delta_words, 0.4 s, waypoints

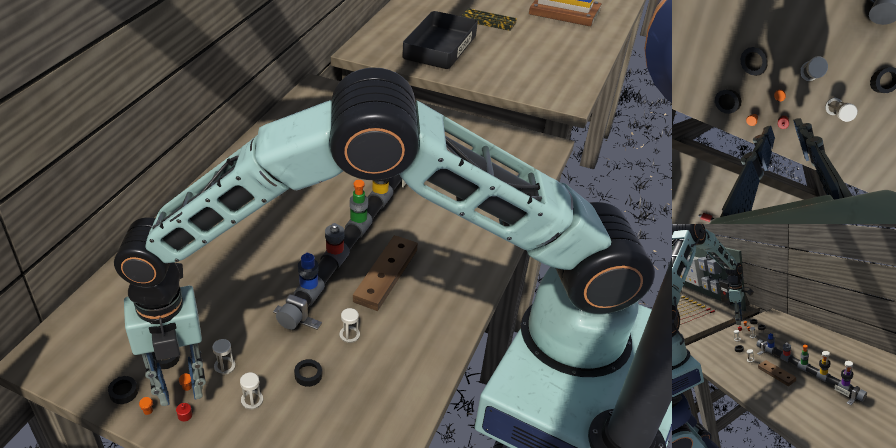R -246 935 709, 0 100 0, 97 0 24, 37. Base. Camera 1004, -1 65 76, 100 1 0

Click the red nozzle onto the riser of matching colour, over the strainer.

R left 1 down 41 near 1 tipaway 0 B500500500
